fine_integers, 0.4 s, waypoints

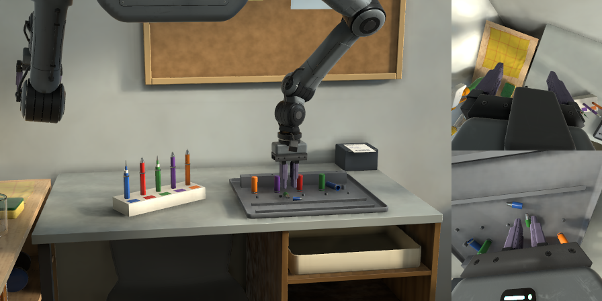R 325 -348 52, 0 0 -100, -8 100 0, 20. L 466 368 326, 40 19 -90, 17 -98 -12, 94. Base. Camera -1459 81 579, 96 -13 -23, -14 -99 0
32533,-34849,5152,1248,-31379,-17,1986,46617,36787,32609,-29058,-2133,-6354,9400,0,0,0

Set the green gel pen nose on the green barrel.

32526,-34737,1513,1522,-31366,-17,1986,46615,36814,32616,-29041,-2106,-6356,9400,-2,9,0
